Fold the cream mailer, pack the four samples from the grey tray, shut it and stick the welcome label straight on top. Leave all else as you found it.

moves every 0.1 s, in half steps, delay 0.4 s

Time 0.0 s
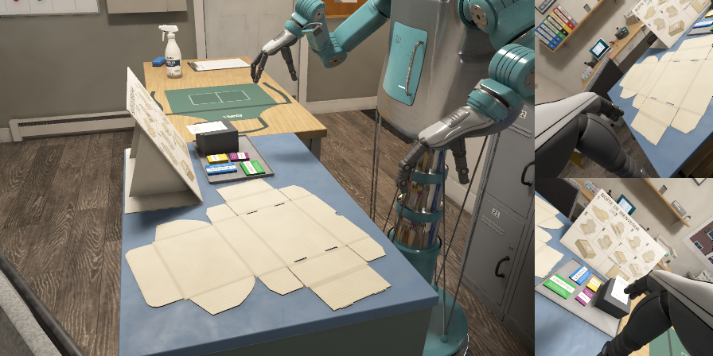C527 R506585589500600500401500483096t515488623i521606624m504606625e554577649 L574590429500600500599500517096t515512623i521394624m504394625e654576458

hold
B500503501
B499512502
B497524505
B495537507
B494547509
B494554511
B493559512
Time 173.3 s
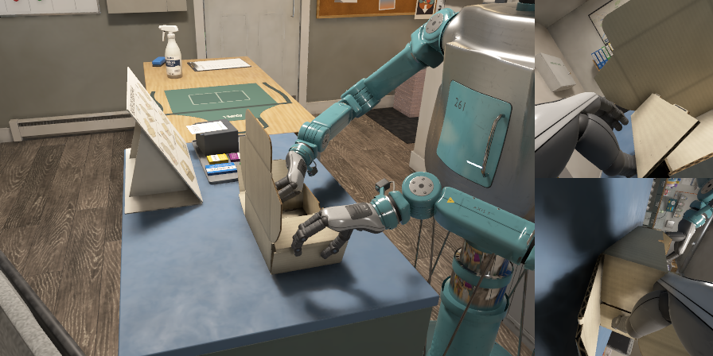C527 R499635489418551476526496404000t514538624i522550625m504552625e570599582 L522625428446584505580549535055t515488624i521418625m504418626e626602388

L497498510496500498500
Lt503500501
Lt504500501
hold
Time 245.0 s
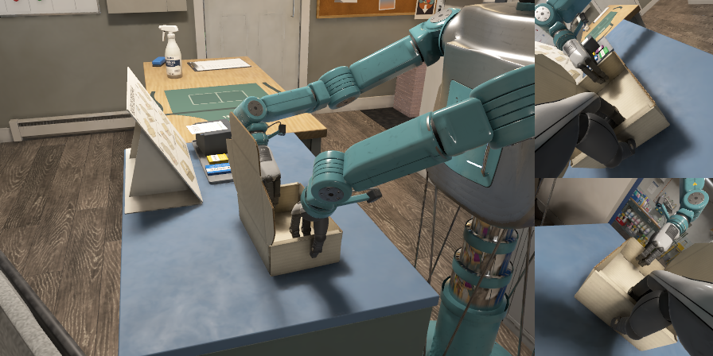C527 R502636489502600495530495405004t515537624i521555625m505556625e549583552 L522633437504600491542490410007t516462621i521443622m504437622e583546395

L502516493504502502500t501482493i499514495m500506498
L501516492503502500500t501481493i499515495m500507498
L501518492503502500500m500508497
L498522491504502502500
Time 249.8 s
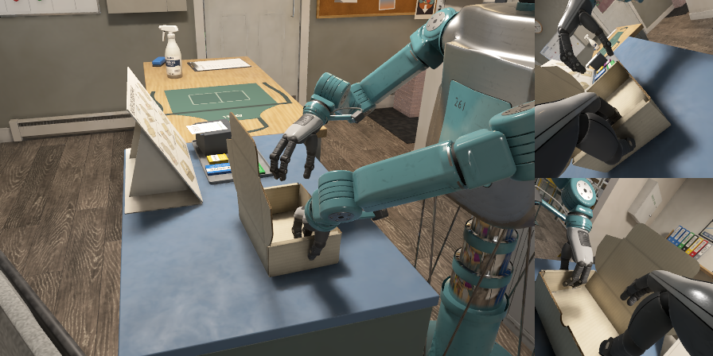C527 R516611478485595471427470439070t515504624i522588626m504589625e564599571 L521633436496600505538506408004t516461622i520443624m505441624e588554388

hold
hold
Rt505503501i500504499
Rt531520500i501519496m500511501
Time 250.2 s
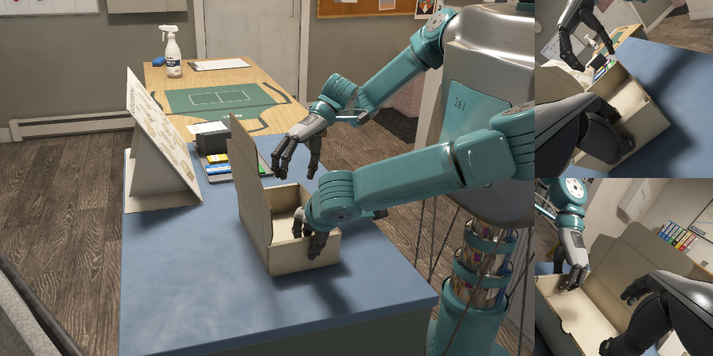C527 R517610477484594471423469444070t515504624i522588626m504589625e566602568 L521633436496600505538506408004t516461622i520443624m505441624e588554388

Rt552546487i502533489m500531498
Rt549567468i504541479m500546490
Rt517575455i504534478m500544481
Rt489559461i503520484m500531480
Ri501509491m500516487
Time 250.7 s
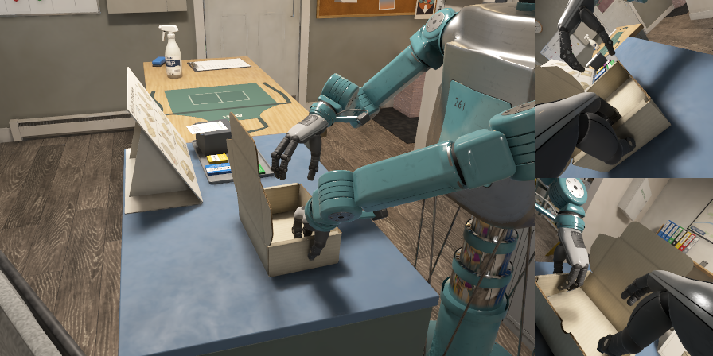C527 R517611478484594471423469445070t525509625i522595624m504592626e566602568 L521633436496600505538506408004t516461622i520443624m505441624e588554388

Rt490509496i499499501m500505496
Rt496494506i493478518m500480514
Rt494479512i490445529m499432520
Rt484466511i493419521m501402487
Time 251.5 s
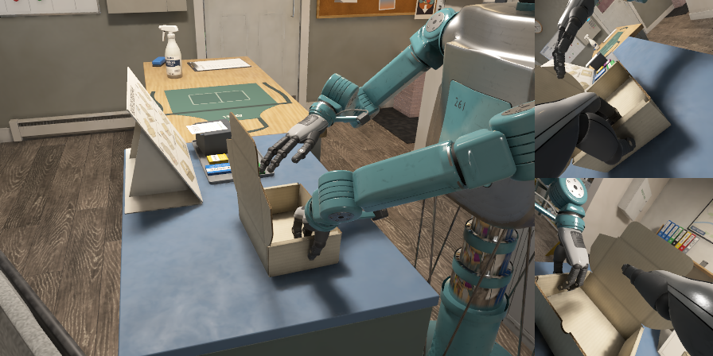C527 R517611478484594471423469445011t556594583i519618618m504623622e566602568 L521633436496600505538506408004t516461622i520443624m505441624e588554388

Rt498497497i501495499m500499494 Lt504480491i500515494m500507496
R506502482502508499500t498498499
R520506451502520496500
R531510427502530496500e508524404
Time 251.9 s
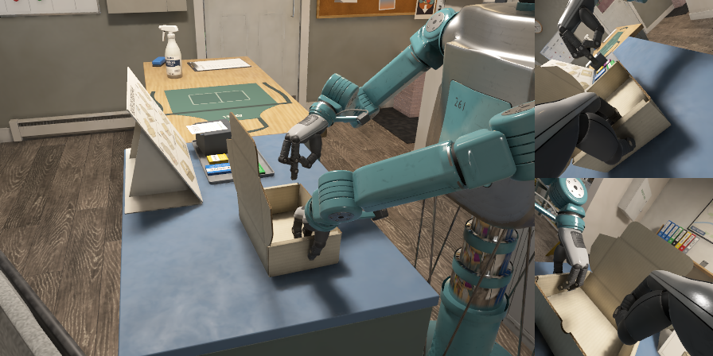C527 R517611478484594471423469445000t524547582i517552626m506544580e566602568 L521633436496600505538506408004t516461622i520443624m505441624e588554388

R538512419502536496500e516520391
R537512417502534496500e520514387
R539514413500530497500e524506389
R535516416502522499500e522498406
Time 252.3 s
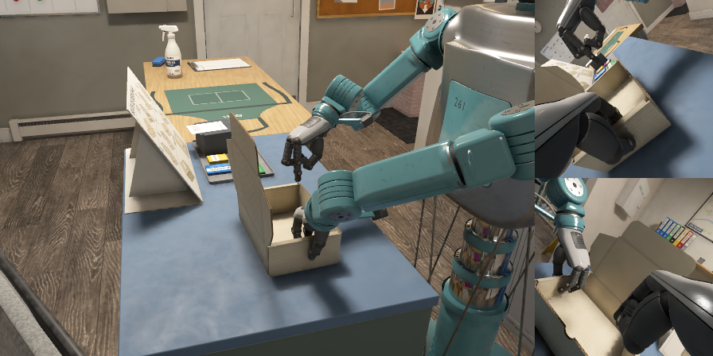C527 R519611473483595472419471449000t522544581i518548625m506543574e567604563 L521633436496600505538506408004t516461622i522443624m505441624e588554388

R529516426e505486432
R521516440e488476459
R516514452e479474473
R510510467e484480482
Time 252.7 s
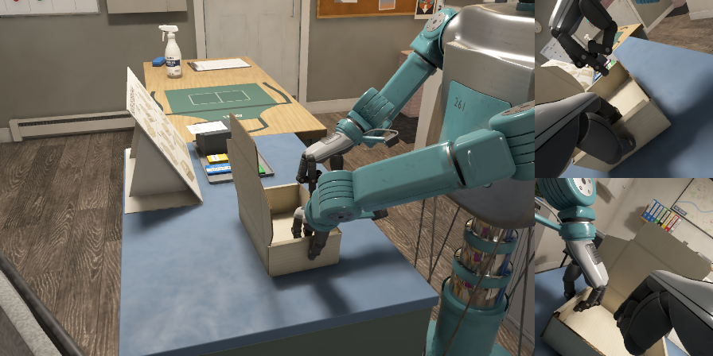C527 R527614454480595478408474472000t521544581i518548625m506543574e571606535 L521633436496600505538506408004t516461622i522443624m505441624e588554388

hold
R500502497499500498500
R500500500
hold
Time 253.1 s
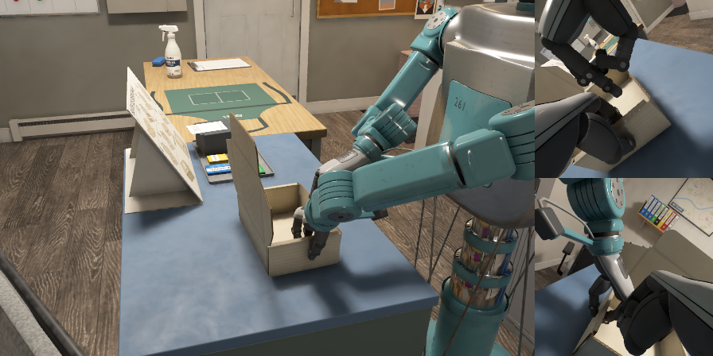C527 R531617443479596479407474474000t521544581i518548625m506543574e569603529 L521633436496600505538506408004t516461622i522443624m505441624e588554388

R500502500
R503508500e497498502
R504516499e494498505
R503518500e492496506
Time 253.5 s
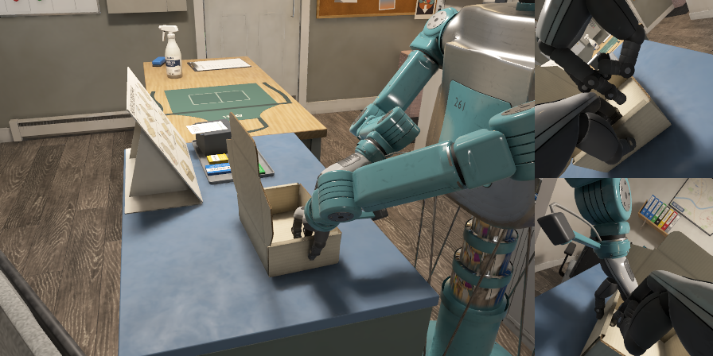C527 R531618441479596479407474474000t521544581i518548625m506543574e568602528 L521633436496600505538506408004t516461622i522443624m505441624e588554388

R500520500m501501500e492496506
R497520500e497498505
R499520498e500502503
R497520500m500501501
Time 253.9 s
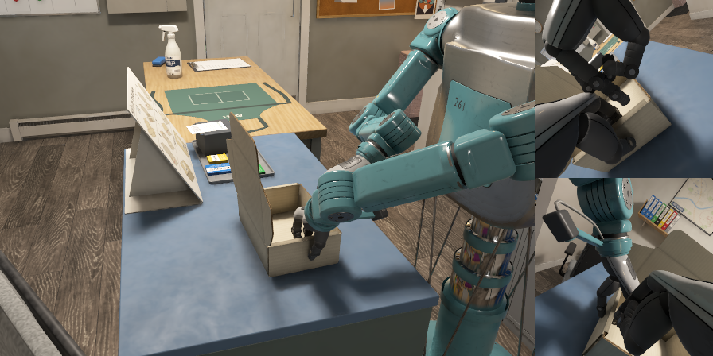C527 R532619441479595479407474474000t521544581i518548625m506543574e568601528 L521633436497600505538506408004t516461622i522443624m505441624e588554388

R498520501i500499500
R498524501m499501502
R497528502i499500500
L500504500
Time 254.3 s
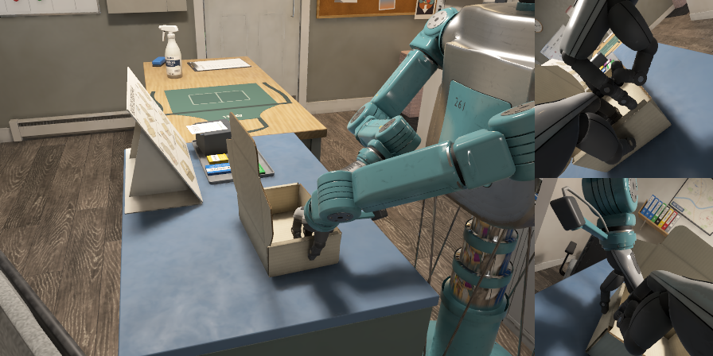C527 R532622441479595478407473474000t521544581i518548624m507543573e567601530 L521633436497600505538506408004t516461622i522443624m505441624e588554388

Lt503481492i498516493
Ri500501500
L500502500498500501500
Ri499502501
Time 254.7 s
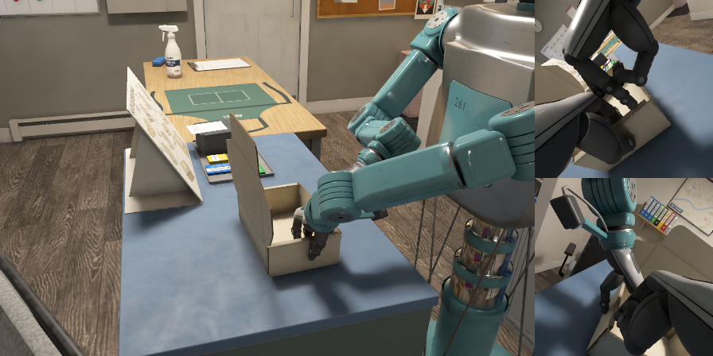C527 R532622441478595477407472475000t521544581i517547624m506543574e567602530 L521633436497600505538506408004t516460622i522442624m505440624e588554388

Ri500501500
Ri499503501
R497528502i500501500 Lt503487495i500512495m500505498
R497530502i499502501 Lt502491497i500509496m500503499
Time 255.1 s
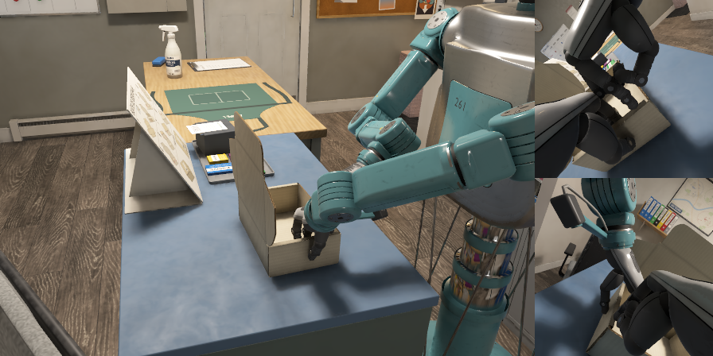C527 R532622441477595477407472475000t521544581i517547624m506543574e567602530 L521633436498600505539506408004t516460622i520442624m505440624e588554388

R497534502i500501500 Lt502494498i500507497
R497536502i499502501 Lt502497499i500506498m500502499
R497538502m500502501 Lt502498500i500505499
Lt501499500m500502499
Ri500501500 Lt501499500i500504498m500501499
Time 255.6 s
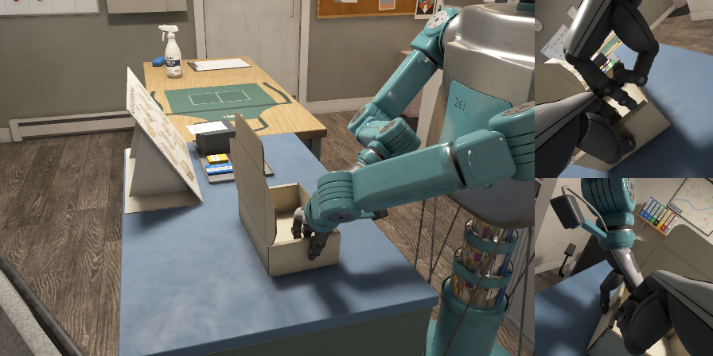C527 R532622441477595477407472475000t521544581i517548624m506543574e567602531 L521633436497600505539506408005t516461622i520442624m505440624e588554388

Ri499500500 Lt501499500i500504499m500501500
Lt501500500i500503499
Ri500501500m500501502 Lt500499500i500504499m500502500
Ri500501500m500500502
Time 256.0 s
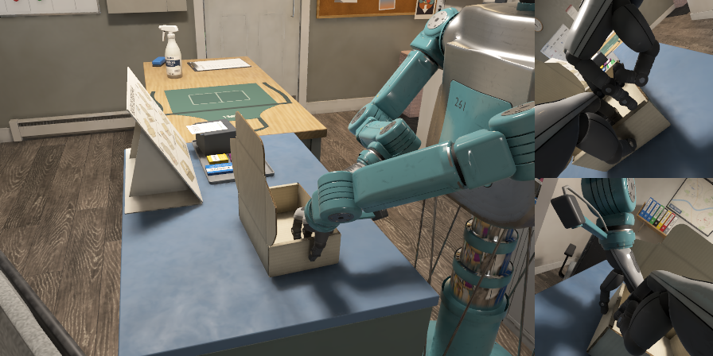C527 R532623441477594476408471475000t521544581i517548625m506544574e568602531 L521633436497600505539506408007t516462623i520442625m504439625e588554388

hold
Ri499502501
Li500503499
Rm500501500 Lt500499500i500501500m500501500
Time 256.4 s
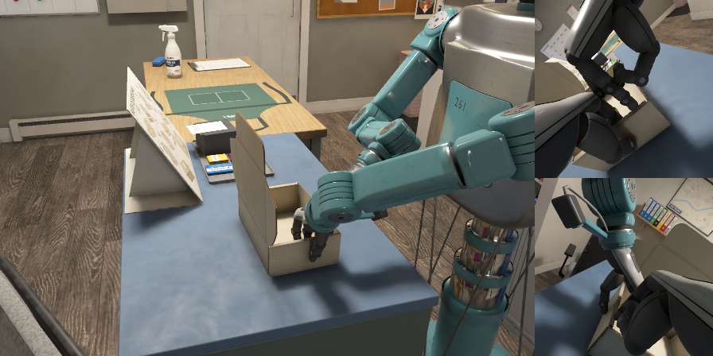C527 R532623441477594476408471475000t521544581i517547624m506544575e568602531 L521634436497600505539506408008t517463623i521441625m504439625e588554388

Lt500501500i500499500m500499500
Lt500502500i500499500
Ri499502501 Lt500503500i500498500m500498500
Lt500503500i500497500m500497500
Lt500506500i500493500m500494500
Lt499508501i500491500m500494500
Rm499501500 Lt499507501i500491500
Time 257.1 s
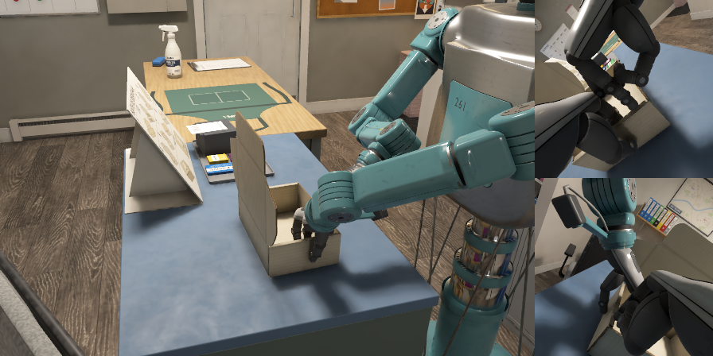C527 R532623441477594476408471475000t521544581i517547624m506544574e568602531 L521634436497600505539505408010t516464623i521440625m504438625e588554388

Ri500501500 Lt499505501i500493500m500498500
hold
Ri500499500m500500501 Lt500502500
Ri499500500 Li501500500
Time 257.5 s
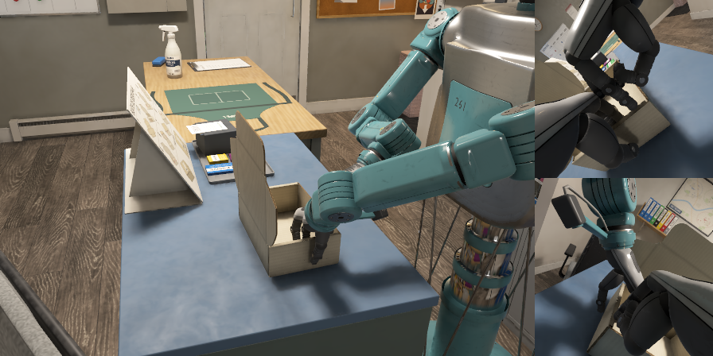C527 R532623441477594476408471475000t521544581i517548625m506544574e568602531 L521633436497600505539505408024t516471624i521432625m504432625e588554388

Lt500501500i501501500
Li500502500
Ri500499500m500501501 Li500503501
Li500503501
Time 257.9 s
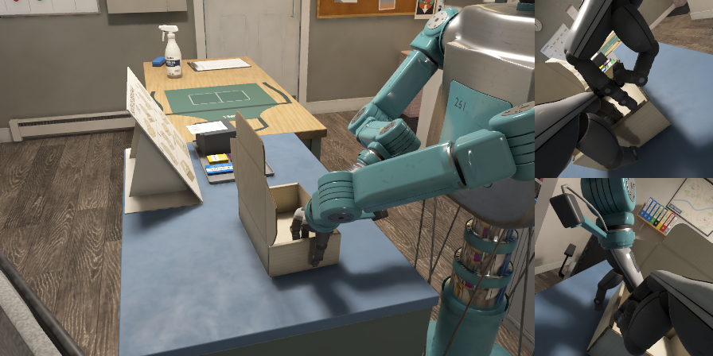C527 R532623441477594476408471475000t521544581i517547624m506543574e568602531 L521633436497600505539506408031t515475624i521427625m504431625e588554388

hold
Ri499502500 Li500502500
hold
Rm500501502
Ri500500501
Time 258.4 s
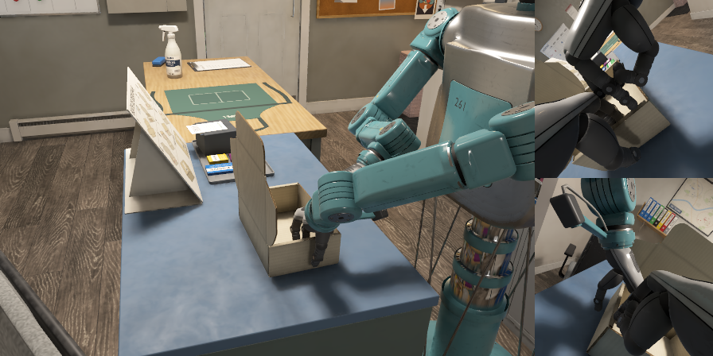C527 R532623441477594476408471475000t521544581i517547624m506543574e568602531 L521634436497600505539505408030t515476624i521430626m504431625e588554388

R497528502
R497516502i499501501 Li500500499
R497502502i500499500
R497486502 Li499499499
R496464501i500500499m500501500
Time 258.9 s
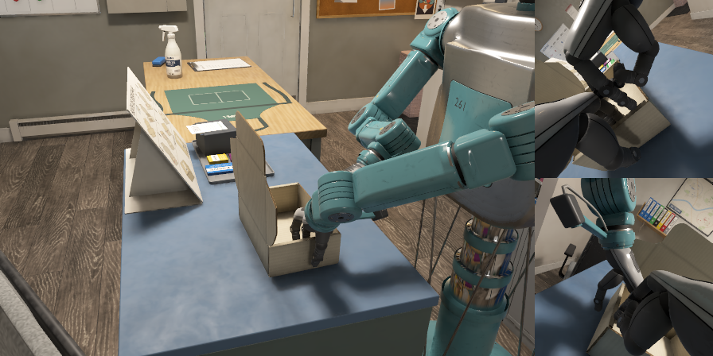C527 R532623441477594476408471475000t521544581i517548624m506543575e568602531 L521633436497600505539505408030t515476624i521431626m504431625e588554388

R499446498i500501500e479474489
R491450520502494499500i500501500e458464518 L501488502i500500501
R472462558506482498500m500500499e447468565 L500466500
R457472588509472495500m500499499e450474598 L498448501500500500500
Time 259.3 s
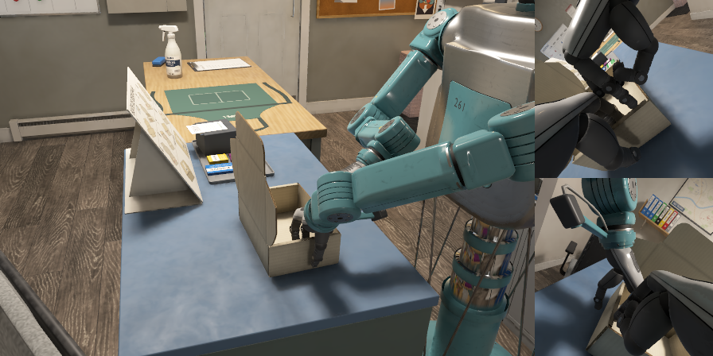C527 R532622442479595479407474474000t521544581i517548625m506543575e567602530 L521634436497600505539505408030t515476624i521431625m504431625e588554388

R454476593511468494500e468482602 L498442501
R456480576511466494500e477480584 L503442498500494500500
R463488550513464494500 L509446493500482500500
R467492526513464494500 L514454492502472499500
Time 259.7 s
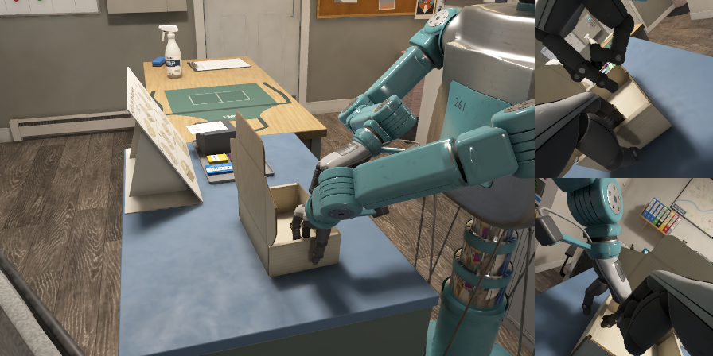C527 R529612449482596480409475466000t521544581i517548624m506544575e558595540 L521629436497600505539506408030t515476624i521431626m504431625e589549387

R471494508515464493500 L517462489502466499500
R475498497515464493500 L520470489500462500500
R477500490513464494500 L521474488499462498500
R480502488513466494500 L520476489500464497500
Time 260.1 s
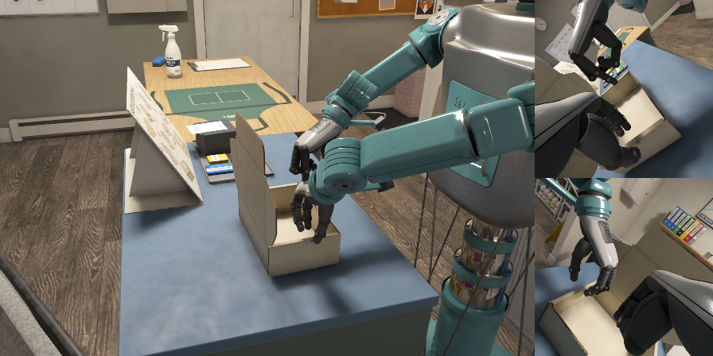C527 R521608463489598483418482446000t521544581i517548624m506543574e554591552 L522619435496600504543505410030t515476624i521431626m504431625e591542384

R482502486513468494500 L517478486500464500500e514430517
R483502488512474496500 L514482489500470500500e512444516
R491502492506484498500 L509490495502482499500e508474507
hold
